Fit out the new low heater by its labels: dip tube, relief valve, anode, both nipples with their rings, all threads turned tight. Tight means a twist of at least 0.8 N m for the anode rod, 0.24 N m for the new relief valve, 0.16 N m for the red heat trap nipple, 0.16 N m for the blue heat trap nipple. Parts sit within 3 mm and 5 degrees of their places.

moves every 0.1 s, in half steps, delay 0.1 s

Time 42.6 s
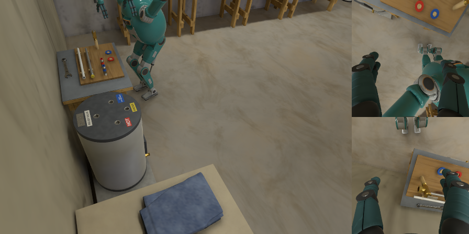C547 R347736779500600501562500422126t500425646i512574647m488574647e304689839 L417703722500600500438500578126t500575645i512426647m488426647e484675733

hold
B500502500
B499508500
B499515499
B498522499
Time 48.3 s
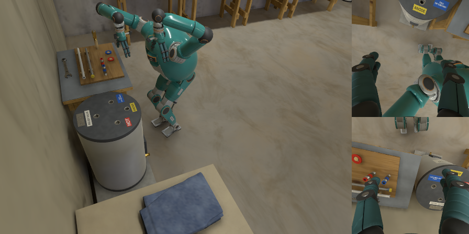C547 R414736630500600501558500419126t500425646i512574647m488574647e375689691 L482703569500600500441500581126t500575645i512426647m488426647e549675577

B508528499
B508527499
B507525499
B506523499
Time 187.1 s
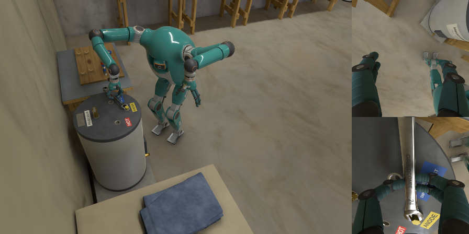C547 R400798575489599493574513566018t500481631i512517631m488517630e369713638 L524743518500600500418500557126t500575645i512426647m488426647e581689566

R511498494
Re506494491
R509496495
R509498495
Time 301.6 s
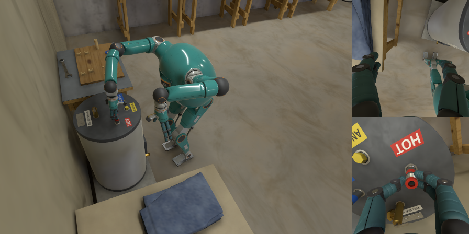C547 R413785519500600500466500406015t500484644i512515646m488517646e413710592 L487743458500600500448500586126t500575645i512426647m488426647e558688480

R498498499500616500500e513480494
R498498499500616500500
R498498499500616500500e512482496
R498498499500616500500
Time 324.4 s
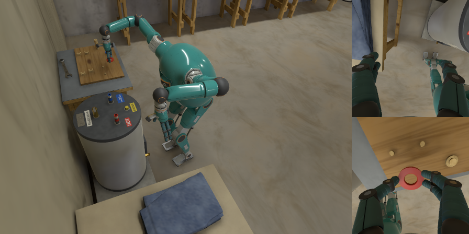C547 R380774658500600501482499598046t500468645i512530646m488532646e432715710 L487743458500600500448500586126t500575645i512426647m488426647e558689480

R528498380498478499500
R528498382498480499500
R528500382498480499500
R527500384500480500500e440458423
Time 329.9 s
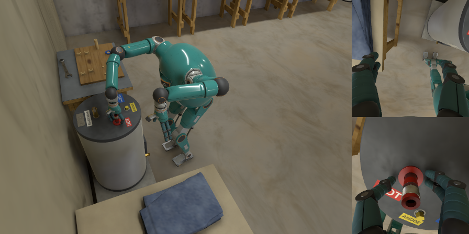C547 R413796518500600500413500549063t500459645i512540646m488540647e413715590 L487743458500600500448500586126t500575645i512426647m488426647e558689479

hold
R500492500t500495500i500504500m500504500
R500482500
R500460500t500496500
R502440501m500502500
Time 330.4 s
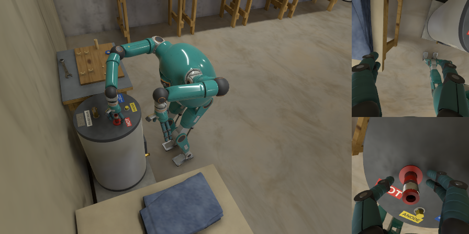C547 R413792518500600500413500549070t500455645i512543646m488543647e413713590 L487743458500600500448500586126t500575645i512426647m488426647e558689479

R502422501
R500418500
R499426502e509462506
R499444508e506464513
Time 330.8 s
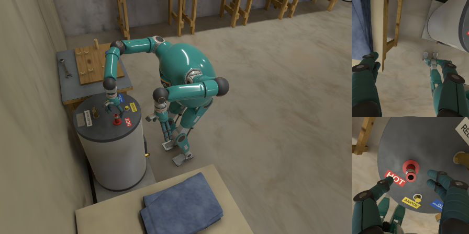C547 R413774518500600500413500549071t500455645i512543646m488544647e415705592 L487743458500600500448500586126t500575645i512426647m488426647e558689479

R492466531
R485486559
R478498588
R472500609500504500500e455472603
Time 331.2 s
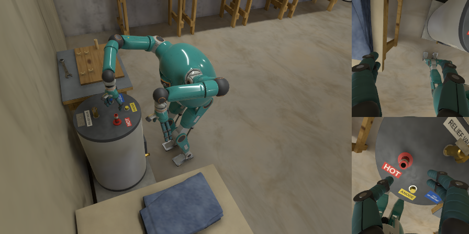C547 R409771534500600500413500549071t500455645i512543646m488544647e409699604 L487743458500600500448500586126t500575645i512426647m488426647e558689479

R470500619501516498500e462472612
R472500618501524498500e471478611
R472500620501528498500e478484614
R470500619500532500500e487488615
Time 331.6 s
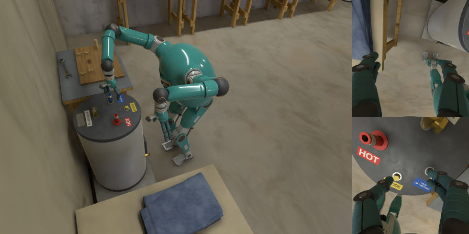C547 R403770560500600499423501564071t500455645i512543646m488544647e402694630 L487743458500600500448500586126t500575645i512426647m488426647e559689479

R470502619502532501500e495494616
R471500622503532499500e503498617
R472500620501532498500e510506616
R470500619500532500500e518512617
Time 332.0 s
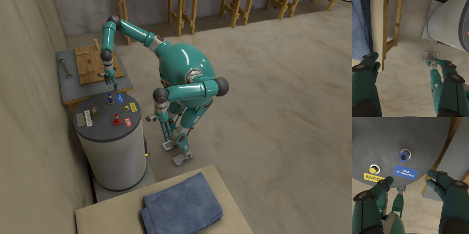C547 R396770587500600499442501581071t500455645i512543646m488544647e402693656 L487743458500600500448500586126t500575645i512426647m488426647e559689479

R469502621503532499500e526518614
R469500621503532499500e534524610
R472498620500532500500
R472500620500532500500
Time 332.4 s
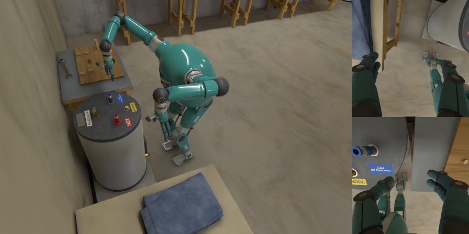C547 R391770610500600499461501592071t500455645i512543646m488544647e410699682 L487743458500600500448500586126t500575645i512426647m488426647e558689479

R472502620503530499500
R470502619502530501500
R470500619502532501500
R470500619502532501500
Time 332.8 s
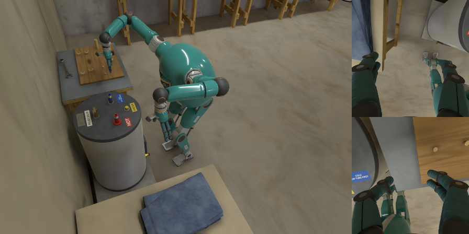C547 R384771637500600499483501599071t500455645i512543646m488544647e422709701 L487743458500600500448500586126t500575645i512426647m488426647e558689479

R470500619500532500500
R472500620501532498500e551538544
R472500620502532501500e546538536
R470502619502532501500e544532530
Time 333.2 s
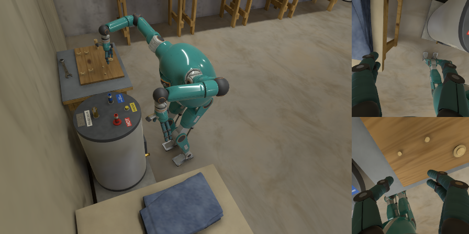C547 R377771667500600499511501599071t500455645i512543646m488544647e435717712 L487743458500600500448500586126t500575645i512426647m488426647e559689479

R470500619502532501500
R470500619502532501500
R472500618502532501500e518508509
R471500622500532500500e509508506
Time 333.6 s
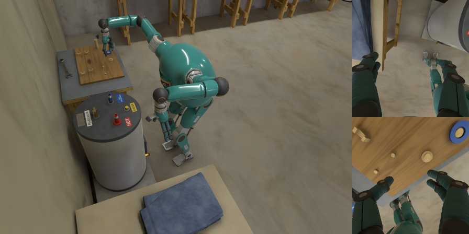C547 R371771694500600499536500593071t500455645i512543646m488544647e441720716 L487743458500600500448500586126t500575645i512426647m488426647e558689479

R470500619500530500500
R471506617502532501500
R474526608502532501500
R476540594502528501500e477498489
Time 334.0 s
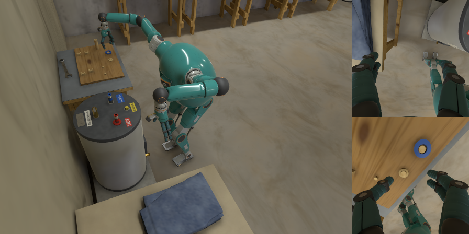C547 R365773716500600499555501584071t500455645i512543646m488544647e440719715 L487743458500600500448500586126t500575645i512426647m488426647e558688479

R482534562502520501500
R489516532502512501500
R496504511502506501500
hold
